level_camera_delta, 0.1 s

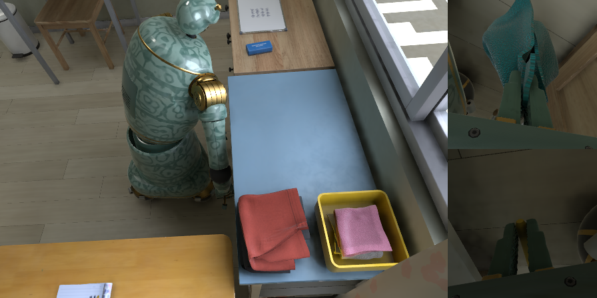R -71 1563 714, 6 98 20, -99 9 -13, 12. L -148 1432 1122, 9 97 -22, 95 -2 32, 5. Base. Camera 1695, -5 83 55, 100 6 0

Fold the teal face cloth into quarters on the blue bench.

R497483498493503500488 L484470527504491502498 B500500500
